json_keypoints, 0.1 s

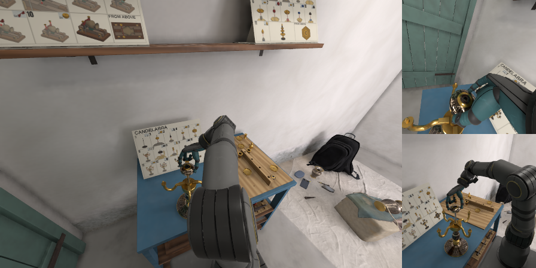R 370 52 291, -30 30 -90, 71 70 0, 36, tips 13 6 105, 13 70 105, 6 38 53. Base. Camera 21 128 708, 76 -29 -59, -36 -93 0
{"arm": {"points": [406.2, 15.9, 399.1, 350.3, 32.5, 290.6, 389.9, 71.7, 290.5], "thumb": [13.3, 5.8, 104.7], "index": [12.8, 70.1, 105.5], "middle": [5.7, 38.1, 53.1]}, "base": [0.0, 0.0, 0.000]}

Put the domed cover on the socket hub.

{"arm": {"points": [406.3, 15.3, 370.8, 355.7, 37.2, 262.3, 384.7, 65.8, 262.2], "thumb": [13.7, 18.8, 103.9], "index": [13.8, 56.6, 104.4], "middle": [5.8, 38.2, 53.1]}, "base": [0.0, 0.2, 0.000]}
